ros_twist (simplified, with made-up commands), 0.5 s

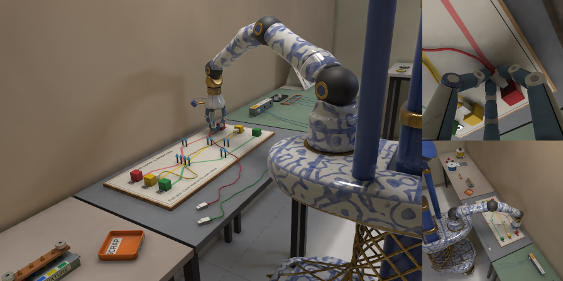R 622 -208 39, 4 2 -100, 35 -94 0, 11, tips 0 -11 145, 16 9 147, -11 3 144. Base. Camera -210 951 547, 55 -75 -37, -82 -57 -6

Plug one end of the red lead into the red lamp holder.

twist: {linear: {x: -0.004, y: -0.005, z: -0.004}, angular: {x: 0.02, y: -0.01, z: 0.00}}
gripper: {position: 0.000}
thumb: {thumb_x: 0.000, thumb_y: 0.000, thumb_z: 0.000}
index: {index_x: 0.000, index_y: 0.000, index_z: 0.000}
middle: {middle_x: 0.000, middle_y: 0.000, middle_z: 0.000}
cmd_vel: {linear: {x: 0.000, y: 0.000}, angular: {z: 0.000}}
